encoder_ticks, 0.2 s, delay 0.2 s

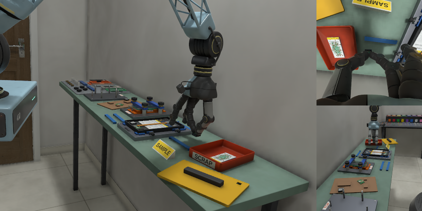R joints 19 39 34 106 -30 44 -79, 698 79 72, 0 0 -100, -36 93 0, 0, tips 0 -13 176, 30 95 176, 0 9 179, -30 94 176. Torso joints 469. Camera 334 -782 360, 25 94 -23, 97 -23 8
2258,2493,2434,3256,1703,2551,1146,0,0,-13,176,30,95,176,0,9,179,-30,94,176,469

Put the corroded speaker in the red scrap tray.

2288,2572,2432,3106,1693,2626,1029,0,0,14,161,30,95,176,0,-30,153,-30,94,176,469
